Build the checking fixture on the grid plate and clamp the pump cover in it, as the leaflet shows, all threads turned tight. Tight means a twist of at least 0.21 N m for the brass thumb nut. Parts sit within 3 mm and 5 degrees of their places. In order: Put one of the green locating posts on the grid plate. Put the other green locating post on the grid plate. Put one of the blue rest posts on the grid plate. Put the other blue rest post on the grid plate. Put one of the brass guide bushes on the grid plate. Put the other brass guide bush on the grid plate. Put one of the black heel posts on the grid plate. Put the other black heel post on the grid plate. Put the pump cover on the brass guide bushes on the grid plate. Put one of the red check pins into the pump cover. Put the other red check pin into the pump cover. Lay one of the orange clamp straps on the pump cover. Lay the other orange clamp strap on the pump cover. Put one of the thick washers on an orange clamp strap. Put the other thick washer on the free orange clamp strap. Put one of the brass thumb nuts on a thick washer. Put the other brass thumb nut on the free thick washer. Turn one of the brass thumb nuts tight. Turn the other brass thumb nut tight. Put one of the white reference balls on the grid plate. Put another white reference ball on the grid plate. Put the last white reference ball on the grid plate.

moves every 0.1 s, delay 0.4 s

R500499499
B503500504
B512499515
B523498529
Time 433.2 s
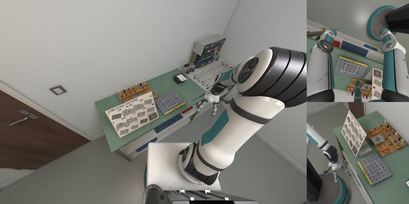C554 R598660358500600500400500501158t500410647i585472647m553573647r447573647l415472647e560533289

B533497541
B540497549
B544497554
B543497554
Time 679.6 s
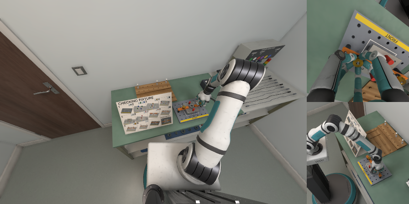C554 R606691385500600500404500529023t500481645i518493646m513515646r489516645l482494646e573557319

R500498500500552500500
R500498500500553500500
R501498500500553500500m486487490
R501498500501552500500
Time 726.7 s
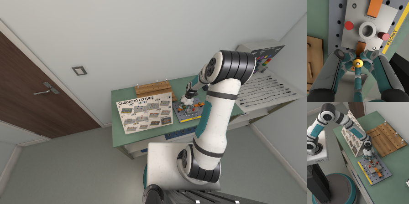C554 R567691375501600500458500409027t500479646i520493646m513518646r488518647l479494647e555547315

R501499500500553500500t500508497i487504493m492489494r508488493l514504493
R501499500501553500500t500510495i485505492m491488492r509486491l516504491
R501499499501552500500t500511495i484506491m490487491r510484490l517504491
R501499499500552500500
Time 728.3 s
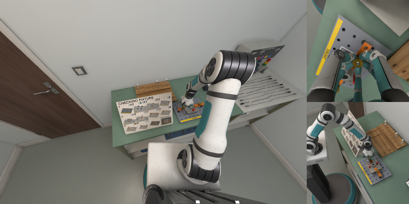C554 R567691375500600500521500598023t500481645i518494645m512515645r490516645l482495645e555547315

R501498499500552500500
R501499499500552500500
R501499499500553500500
R501498499500553500500
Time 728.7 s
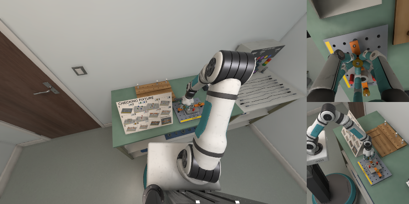C554 R567691375500600500585500553022t500481645i518494645m511515645r489516646l482494645e555547315

R501499499500552500500
R501499499500552500500
R501498499500552500500
R501499499500552499500
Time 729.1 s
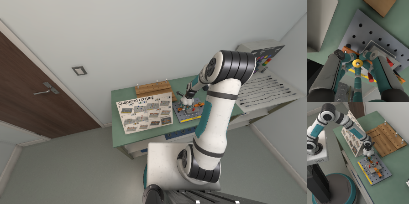C554 R567691375500600500597500477022t500481645i518494645m511515645r489516646l482494646e555547315

R501499499500552499500
R501498499500539500500
R501498499500518500500
Rt500509495i487505492m492490493r508488492l514504492
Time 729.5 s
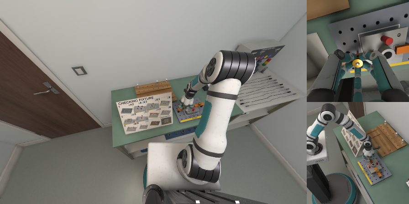C554 R568691375500600500561500421022t500481645i518494645m511515645r489516646l481494646e555547315

Rt500510495i485505491m491488492r510487491l516505491
Rt500509496i487504493m493490494r508489493l513504493
Rt500504498i494502497m497495497r504494497l507502497
R501499499500498500500t500500499i500501500m499500500r500499500l501500500
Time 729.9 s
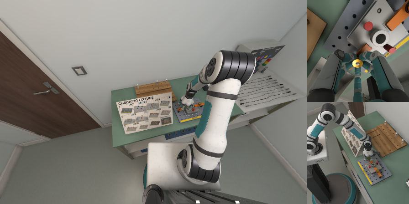C554 R568691375500600500501500400022t500481645i518494645m511515645r488516646l481494646e555547315

R501499499500496500500t500499500i501500500m500501500r499500500l499500500
R500499499500494500500
R500499499500482500500t500499499i501500499m501500499r500501499l500500499
R500499499500463500500t500499499i501499499m501500499r500501499l499500499
R501499499500451500500t500499500
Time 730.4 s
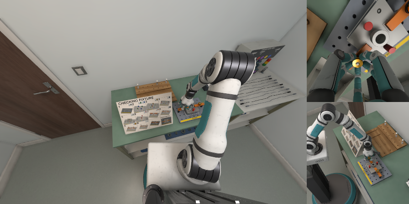C554 R568691375500600500502500400025t500479645i519494646m511517645r487516646l480494646e555547315

R501499499500448500500
R501500499500448501500
R500500499500448501500t500501500
R500499499500448500500t500500501i501500501m501501501r499502501l499499501
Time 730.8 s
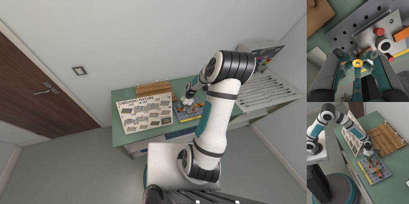C554 R567691375501600500541500409027t500478645i520494645m512517645r487517646l479493646e555547315

R500499499500448500500
R501499499500448500500t500499500i501500501r499501500
R501499499500447500500t500499500i501500501m501501501r499501500l499500500
R501499499500447500500t500498500i502500501m501502501
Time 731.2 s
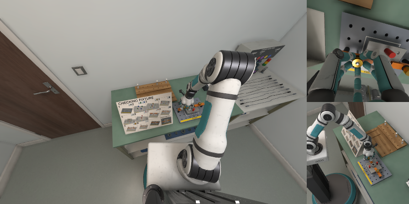C554 R567691375500600500593500464028t500478645i520493645m512517645r487518646l478493645e555547315

R500499499500448500500
R500499499500448500500
R500499499500448500500i501499500m501501500r500501500
R501500499500448500500
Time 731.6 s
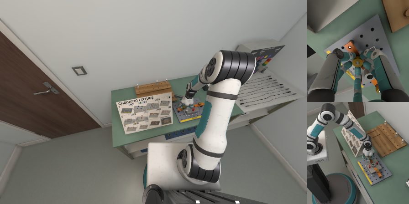C554 R568691375500600500591500542031t500477646i522493646m513518646r486519646l477492646e555547315

R501500499499448500500l499500500
R500499499499448500500
R500499499500447500500
R500499499500447500500
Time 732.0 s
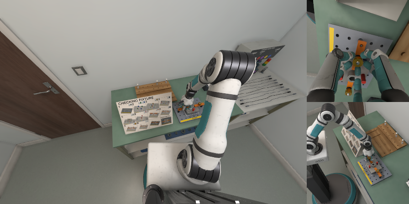C554 R567691375500600500544499590033t500476646i523493647m514520646r485520646l477493646e555547315

R501499499500448500500
R501499499500448500500
R501499499500448500500
R500499499500448500500
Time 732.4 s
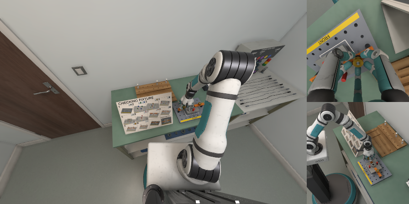C554 R567691375500600500457500591034t500476646i524492646m515520646r485520646l476493646e555547315

R500499499500448500500
R500500499500447500500
R501500499500447500500
R501499499500448500500
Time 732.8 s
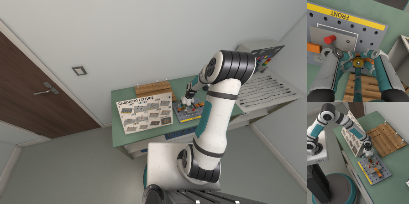C554 R568691375500600500406500534034t500476646i524492646m515520646r485520646l476493646e555547315

R500499499500448500500
R500499499500448500500
R500499499500454500500
R501499499500474500500
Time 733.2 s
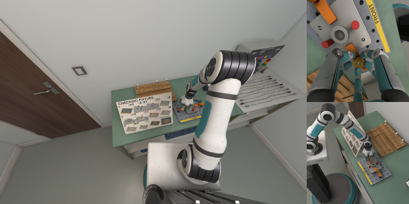C554 R568691375500600500410500457034t500476646i524492646m515520646r485520646l476493646e555547315

R501499499500492500500
hold
hold
R500499499500501500500t500501500i498501500m499499500r501499500l501500500
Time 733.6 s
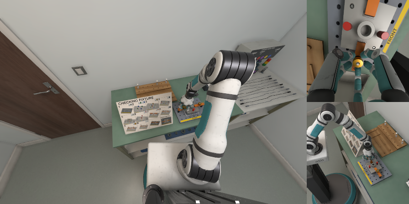C554 R567691375500600500459500409034t500476646i524492646m515520646r485520646l476493646e555547315

R500499499500502500500t500504500i496502500m498497500r502497500l504501500
R500499499500505500500i496502500
R501500499500510500500t500504500i496501500m498497500r502496500l504501500
R501500499500526500500t500501500i497501499m499498499r501498499l502501499
R501499499500543500500t500504498i492502496m496494496r504494496l507502496
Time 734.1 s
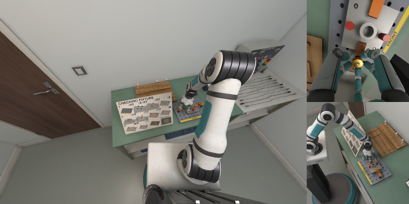C554 R568691375500600500461500408033t500476646i523492646m514520646r486520646l476493646e555547315

R500499499501550500500t500508496i488504493m493490494r507489493l512504493
R500499499501552500500t500511494i485506491m490488492r510486491l516504491
R500498500500553500500t500511494i484506490m489487491r510485490l517504491
R501498500500553500500r510486491
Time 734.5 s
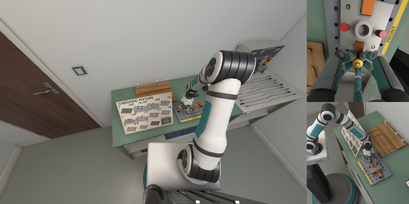C554 R568691375500600500443500418026t500480646i519494647m513517646r487518647l479494646e555547315

R501498500500552500500m489488491
R501498500501552500500
R501498500501552500500
R501498500500552500500
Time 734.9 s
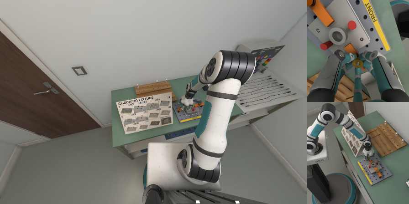C554 R567692375500600500402500481023t500481645i517494645m512515645r489516645l481494645e555547315

R501498500500553500500
R501498500500553500500
R501498500501552500500
R501498500501552500500
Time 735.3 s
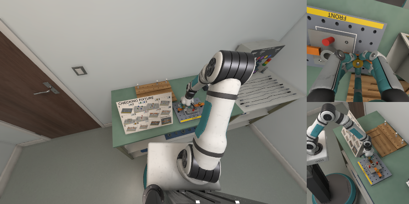C554 R567692375500600500417500556023t500481645i517494645m512515645r489516645l482494645e555547315

R501498500500553500500
R502498500500553500500i484507490m488489491r509486491
R502498499500552500500
R502498499501552500500
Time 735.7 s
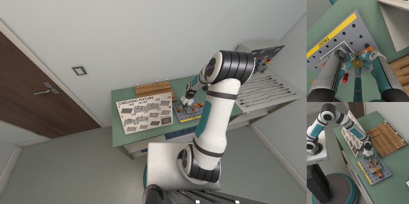C554 R567692375500600500482500598023t500481645i517494645m512515645r489516645l482494645e555547315

R502498499501553500500
R502498499500553500500
R502498499500552500500
R501498499500552500500
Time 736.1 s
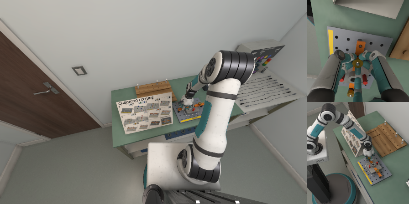C554 R567692375500600500549500587023t500481645i517494645m512515645r489516645l482494645e555547315

R501498499500553500500
R501498499500553500500
R501498499500552499500
R501498498500552499500
